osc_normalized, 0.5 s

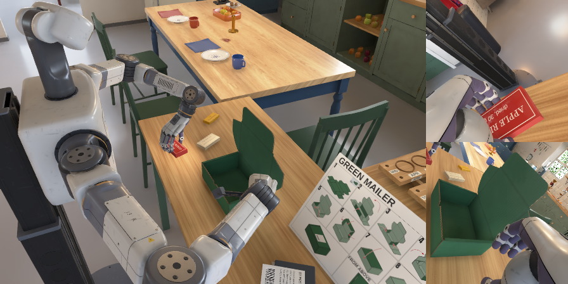R 492 -240 954, 14 22 -97, 52 81 26, 45, tips 15 17 124, 21 77 126, 4 77 125, -12 77 121, -28 79 109. L 374 236 862, 0 1 -100, 97 25 0, 51, tips 16 -14 124, 21 -80 125, 4 -80 125, -13 -80 122, -28 -76 109. Base. Camera 123 -854 1700, 29 74 -60, 93 -38 -2

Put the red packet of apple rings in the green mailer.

[0.000, 0.000, 0.000, 0.000, 0.000, 0.000, 0.07, 0.000, 0.000, 0.000, 0.000, 0.000, 0.000, 0.000, 0.000, 0.000, 0.000, 0.000, 0.000, 0.000, 0.000, 0.000, 0.333, -0.236, 0.119, -0.003, -0.005, 0.879, 0.26, 0.000, 0.000, 0.000, 0.000, 0.000, 0.000, 0.000, 0.000, 0.000, 0.000, 0.000, 0.000, 0.000, 0.000, 0.000, 0.000, 0.000, 0.000]
